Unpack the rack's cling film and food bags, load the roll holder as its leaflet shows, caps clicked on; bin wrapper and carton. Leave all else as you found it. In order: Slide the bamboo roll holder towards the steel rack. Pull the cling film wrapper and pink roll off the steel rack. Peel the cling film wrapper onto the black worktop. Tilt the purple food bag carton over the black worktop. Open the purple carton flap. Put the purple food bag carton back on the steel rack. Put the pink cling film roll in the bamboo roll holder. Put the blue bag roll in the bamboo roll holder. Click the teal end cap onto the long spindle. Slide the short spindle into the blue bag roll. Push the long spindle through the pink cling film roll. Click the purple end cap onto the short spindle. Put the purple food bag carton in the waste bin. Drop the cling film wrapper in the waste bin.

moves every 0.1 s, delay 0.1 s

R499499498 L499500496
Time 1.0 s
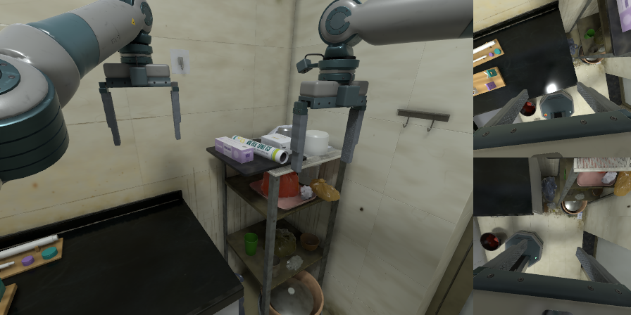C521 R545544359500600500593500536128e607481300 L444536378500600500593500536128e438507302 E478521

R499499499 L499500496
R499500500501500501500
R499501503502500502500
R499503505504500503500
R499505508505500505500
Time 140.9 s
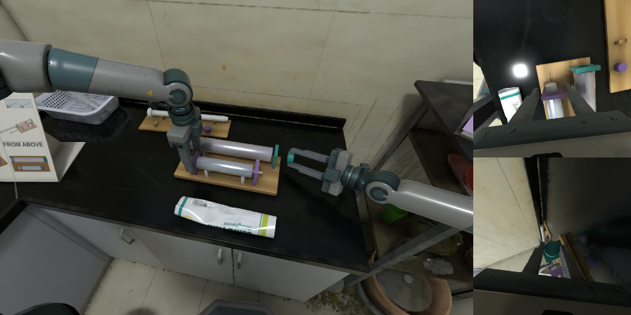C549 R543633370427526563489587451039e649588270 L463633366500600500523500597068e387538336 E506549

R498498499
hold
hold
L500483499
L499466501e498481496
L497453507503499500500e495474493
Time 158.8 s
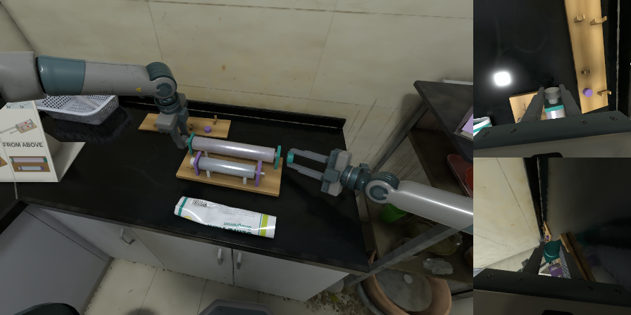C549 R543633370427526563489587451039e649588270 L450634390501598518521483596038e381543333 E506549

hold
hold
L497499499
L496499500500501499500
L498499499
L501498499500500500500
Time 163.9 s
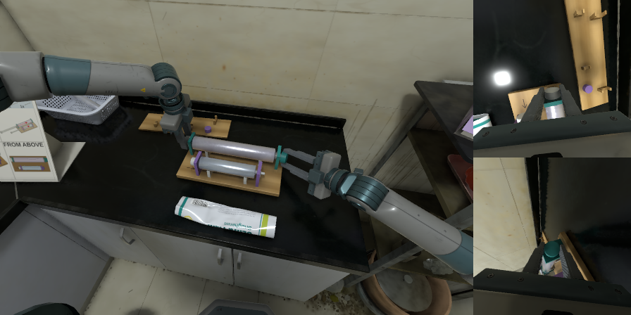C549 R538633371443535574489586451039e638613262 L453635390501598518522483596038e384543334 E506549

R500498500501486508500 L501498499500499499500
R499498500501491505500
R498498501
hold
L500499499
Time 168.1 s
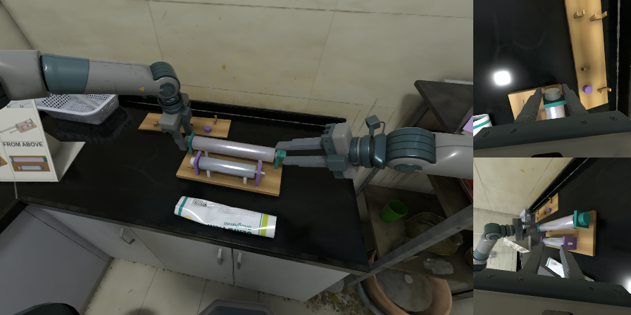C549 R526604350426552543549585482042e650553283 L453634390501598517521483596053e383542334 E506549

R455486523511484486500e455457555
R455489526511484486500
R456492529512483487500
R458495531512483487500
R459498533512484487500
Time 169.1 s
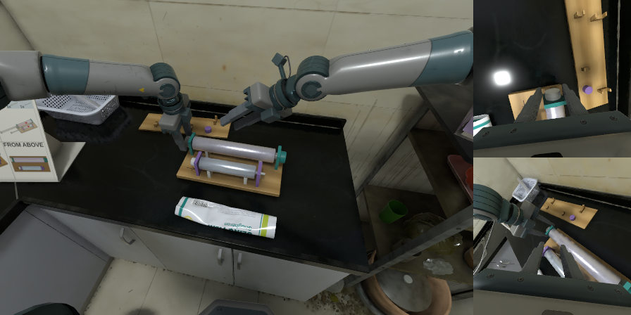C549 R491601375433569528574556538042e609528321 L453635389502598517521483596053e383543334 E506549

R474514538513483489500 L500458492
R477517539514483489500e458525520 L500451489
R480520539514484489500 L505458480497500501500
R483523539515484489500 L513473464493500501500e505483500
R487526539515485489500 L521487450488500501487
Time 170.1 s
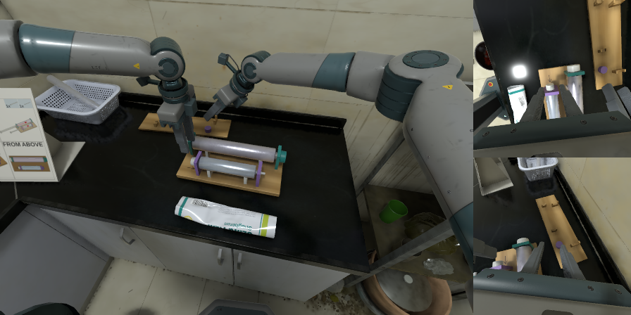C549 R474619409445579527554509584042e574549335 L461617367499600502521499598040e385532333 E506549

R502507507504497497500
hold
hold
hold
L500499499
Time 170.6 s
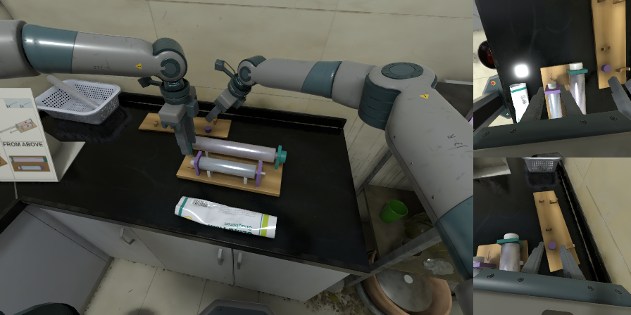C549 R475624414448580529548500587042e570553336 L462617366499600500521500598040e385532333 E506549

hold
R502498499
R502498500
hold
hold
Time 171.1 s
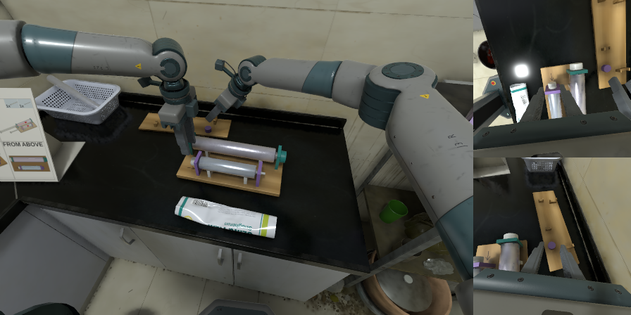C549 R475624414448580529549500587042e570553336 L461617366499600500521500598040e385532333 E506549

R501499498
hold
L501499499
R500501499 L501501499
R495514502e486510501 L502513499500501499500
R490529505 L502526498
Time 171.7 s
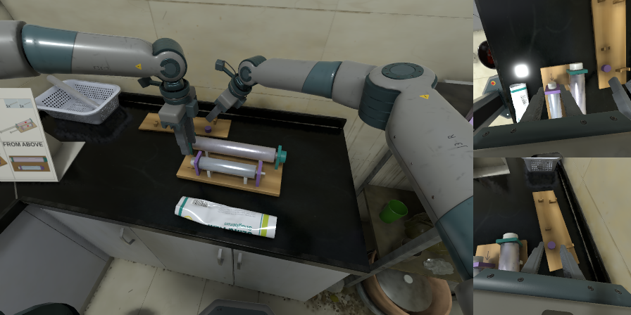C549 R475624414448580529549500587042e570553336 L461617366499600500521500598040e385532333 E506549

R487538507501500500500 L502533498
R486539507 L501533498
R488534507 L502530499
R490529505 L501526499e504515504
R494519502 L501518498e504509503
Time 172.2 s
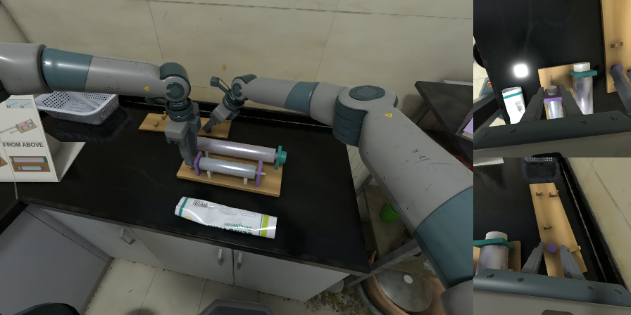C549 R469640418448580529548500588042e561564335 L462631365500600500522500597040e386539334 E506549

R497509500
hold
L501499499
hold
R500499499500500500460 L501499499500500500460
R501499499500500500460
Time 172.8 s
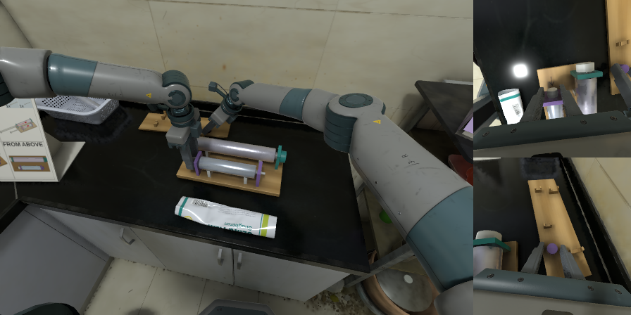C549 R468643418448580529549500587042e557568335 L462634365500600500522500597040e387541335 E506549

R501499498500500500472 L501499499
hold
hold
hold
hold
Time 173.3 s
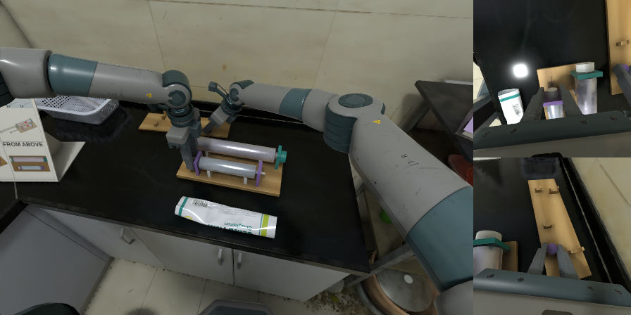C549 R468643418448580529548500587027e557568335 L462634365500600500522500597027e387541335 E506549

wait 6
L501499499
hold
hold
R501484499
R501470498501499500500e505481502
R504458498504497499500
R507456495508494497500
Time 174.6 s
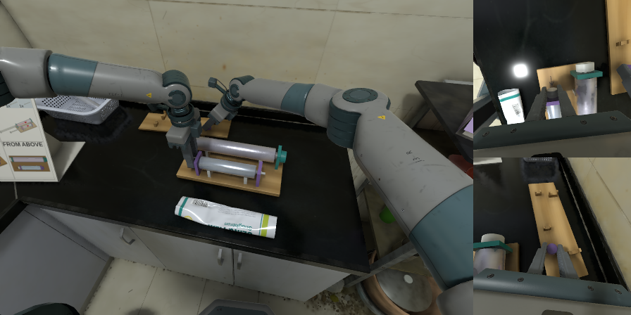C549 R468638418448580530548499588027e558565335 L462634365500600500522500597026e387541335 E506549

R511457494512490496500
R514458492515487495500
R517462489516486494500e531469498 Le502501501
R520466486517485493500
R522470483517485492500
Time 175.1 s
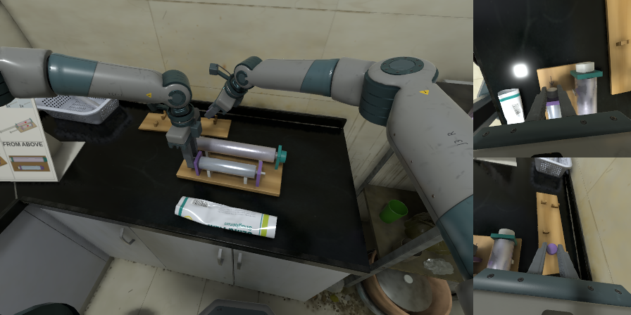C549 R473621416448577537533478592027e569550336 L462634365500600500522500597026e387541335 E506549

R523473482517485492500
R524476480516485491500
R526480479516485491500
R527482478516485491500
R528485477515485490500
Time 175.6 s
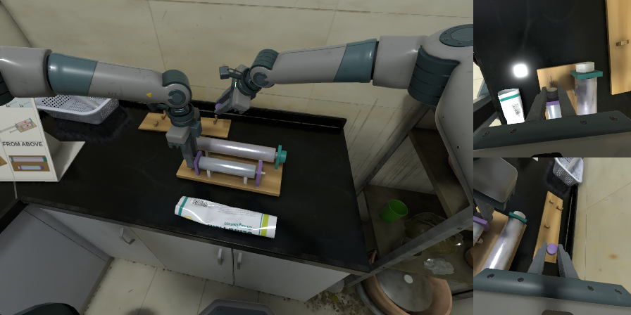C549 R483610408449573545509453588027e584537333 L462634365500600500522500597026e387540335 E506549

R528488476515485490500e529482488
R527489475515485490500
R527492475515485490500
R527493474515484489500
R528495474515484489500
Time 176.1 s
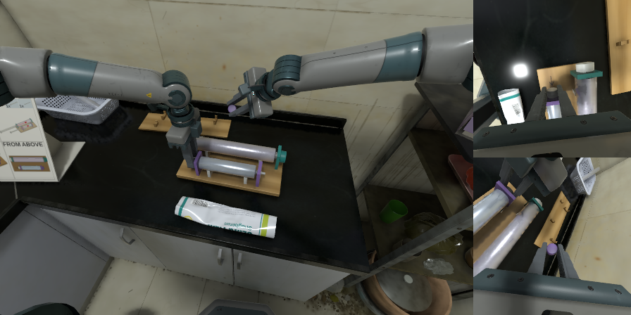C549 R494606399449570550482434573027e598530327 L462634365500600500522500597026e386541335 E506549

R527496474515485489500
R526497475514485489500
R526499475514485489500
R525500475514485489500
R525501475514485489500
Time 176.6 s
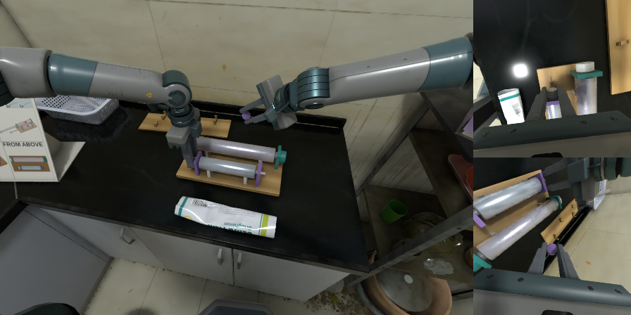C549 R506605388449567554456426551027e611528320 L462634365500600500522500597026e386541335 E506549

R524501475514484489500
R523503476514484488500
R522504476514484488500
R521505477514485488500
R520505477514485489500
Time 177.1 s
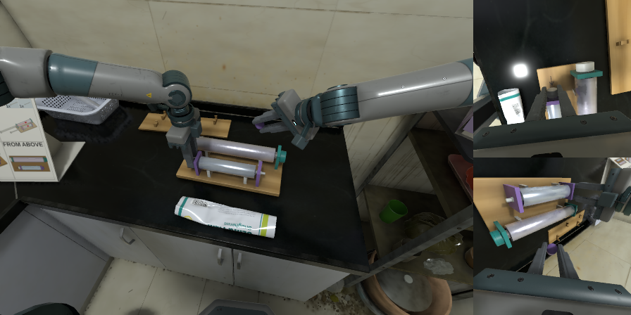C549 R516606378447564556434428522027e622527312 L462634366500600500522500597026e386541335 E506549

R520506478514484489500
R519506478514484489500
R518507479514484488500
R516508479514485488500
R515509480514485489500
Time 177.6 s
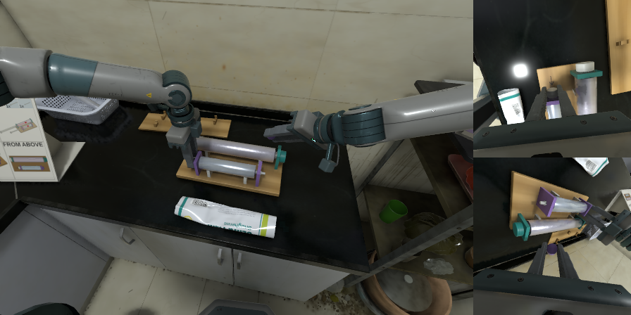C549 R524609370445562557421439491027e631528305 L462634366500600500522500597026e386541335 E506549

R514509481514485489500
R512509482514484489500
R511510483514484489500
R510510484514484489500
R509511484514484489500
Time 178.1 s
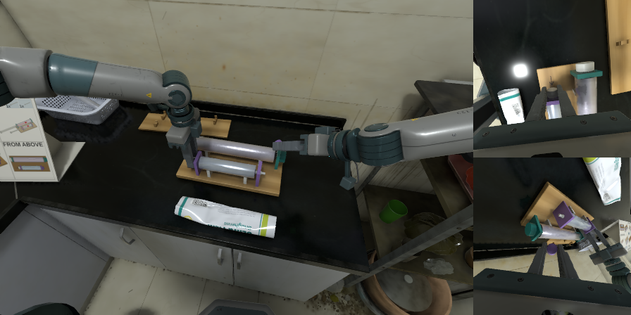C549 R529613362442559556418458461027e637530299 L462634366500600500522500597026e386541335 E506549

R508511485514484489500
R507511486514484489500
R506512487514484489500
R504512488514484489500
R502512489514484490500
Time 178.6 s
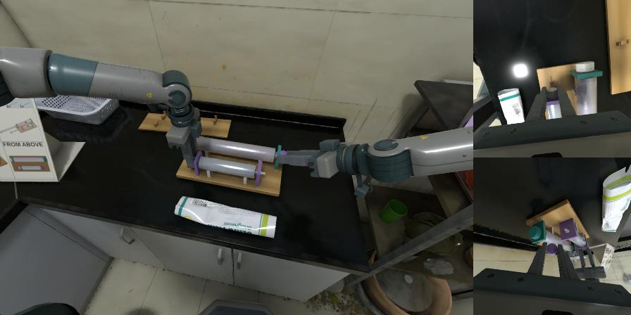C549 R533618356439557555426482436027e641533295 L462634366500600500522500597026e386541335 E506549

R501512490514484490500
R500513491514484490500
R499513492515484490500
R497513493515483491500
R496513494515483491500
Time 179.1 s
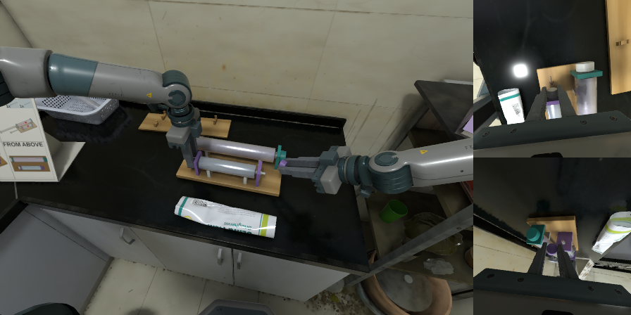C549 R533624353435556551443508418027e642537294 L462634366500600500522500597026e386541335 E506549

R495513495514484491500
R493513495515484491500
R492513496515484491500
R491513497515483491500
R491513497514484492500
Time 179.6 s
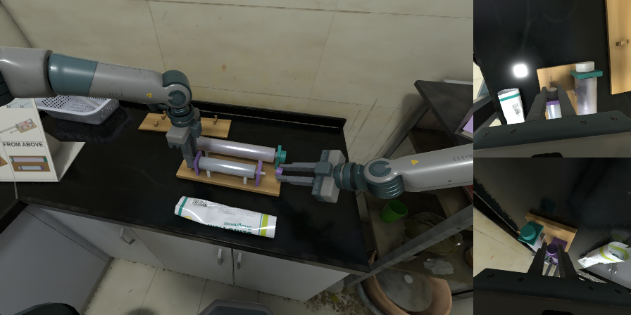C549 R530630351430554547466533412027e641542296 L462634366500600500522500597026e386541335 E506549

R494509498510489494500
hold
R499500499
hold
hold
hold
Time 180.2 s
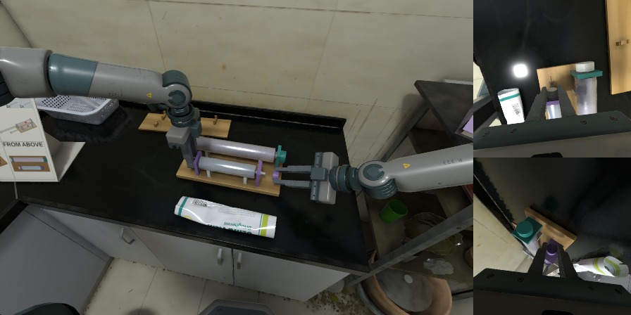C549 R528633351428554544480544413027e640544298 L462634366500600500522500597026e386541335 E506549

hold
R499499499
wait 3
R494498500499503494500
R491498501497506487500e456451538
R489497501496509482500e440438546 L500499499
R492498500495509480500e437444540
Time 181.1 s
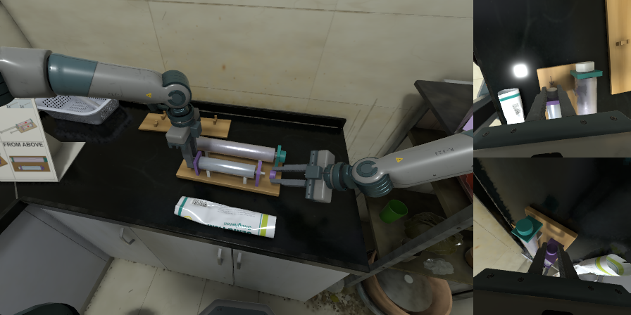C549 R526633351434560545480544413027e634538303 L462634366500600500522500597026e386541335 E506549

R494498499497507485500e454463527
R494499499498504491500e473484516
R494500500e489499508
R493500501e496506505
R494501502e499509503
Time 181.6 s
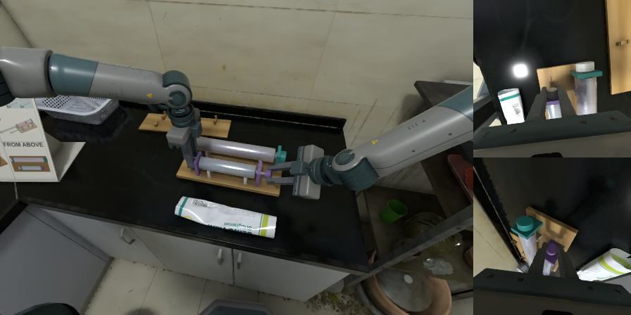C549 R523633352448571547480544412027e618524314 L462634366500600500522500597026e387541335 E506549

R495503502501499501500e506515500
R495502501502496507500e526533489
R497501501503493514500
R499500500504491519500
R500500500504491519500
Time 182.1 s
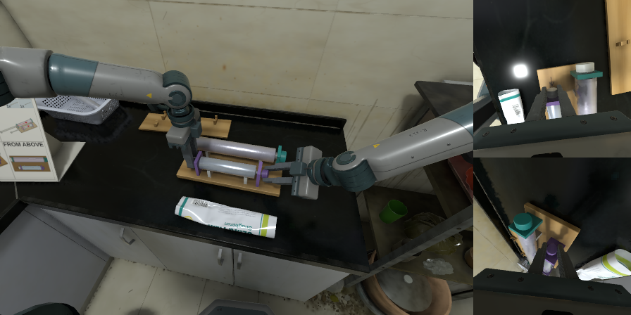C549 R521634353440565546480544412027e624533312 L462634366500600500523500597026e387541335 E506549

R499499500504494513500
R497499500
hold
hold
hold
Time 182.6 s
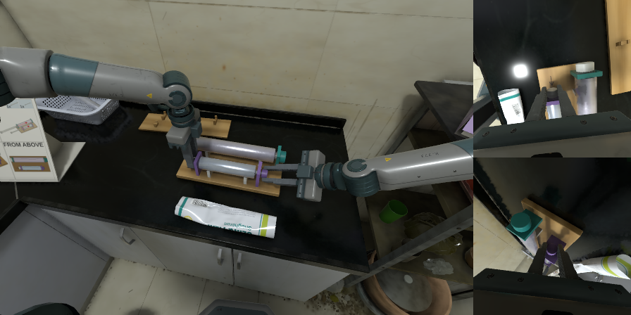C549 R520634353428554544480544413027e636550302 L462634366500600500522500597026e386541336 E506549

R496499500 L502499498
R494499500 L504499498
R491499501 L506499498
R490499501 L507499497
R490499500500499501500 L508499497
R491499500 L508499497
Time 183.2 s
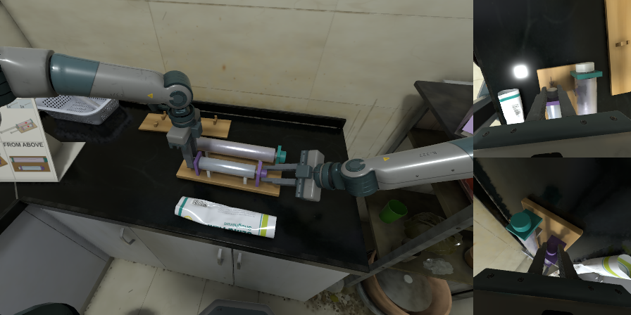C549 R520634353429555544480544413027e635550303 L462634366499600500522500598026e387541336 E506549

R493499500 L506499498
R496499499 L504499498
R498499498 L501499499
R500499498 L499499499
R501499498
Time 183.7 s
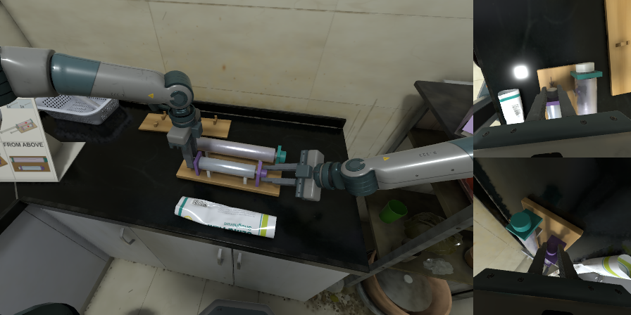C549 R520634353428554544480544413027e636550303 L461634366498600500522500598026e387541336 E506549

hold
hold
R501499499500500500515 L499499500500500499515
hold
L499499499
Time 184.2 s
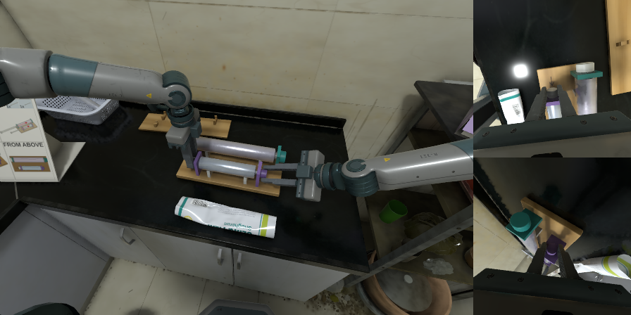C549 R520634353428554544480544413042e636551302 L461634366500600500522500597041e386541335 E506549

hold
R502498498 L499498499
R515494493 L500493499
R528488489500501500500 L500487499
R535482492499505501500 L500483499
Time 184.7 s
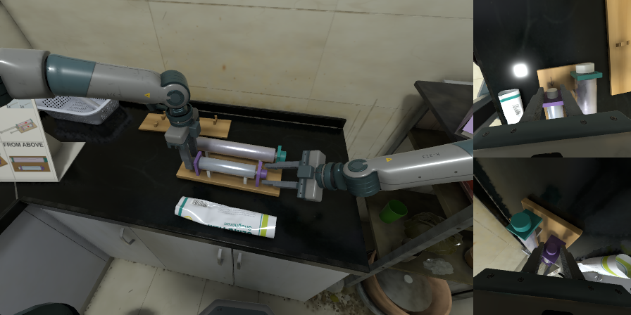C549 R521633352428554544480544412042e638550301 L461634366501600500522500597041e385541335 E506549

R532478499497510502500 L500481499
R526477509496515504500 L500481499
R521475517495519505500 L499481499
R520473521494521505500 L499482499
R521471522494522505536 L500481500
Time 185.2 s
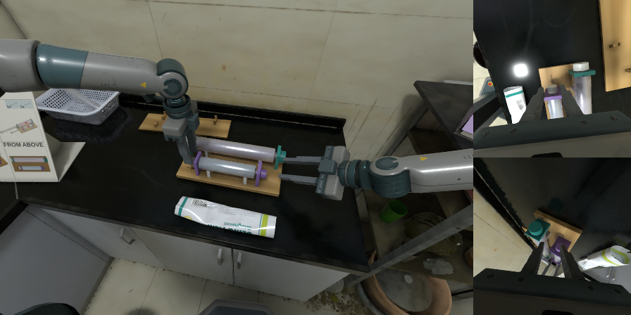C549 R534625353433553552465539415042e646544290 L461627366501600500522500597041e384537334 E506549

R524469522494522505500e505481491 L500481499
R527467521494522505500e507487487 L500482499
R530464519494522505500e509490483 L500483498
R533463518494522505500e508487483 L501484498500500499500
R535461517494522505500e507482483 L501487496499500497500
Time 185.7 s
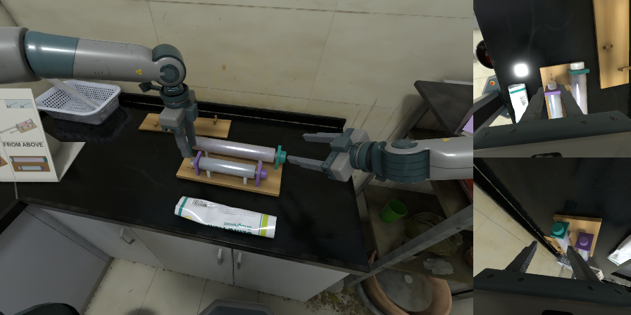C549 R545612363448554567436528428078e648537285 L461619366501600500522500597041e384533333 E506549

R537460516494522505500e506483483 L502490495499501495500
R540459515493523504500e507482482 L502493492499501493500
R542457514493523504500e505477482 L504495489499501492500
R544456512493522504500 L504496485499500492500
R545455510493522504500e505481481 L504498482498500492500
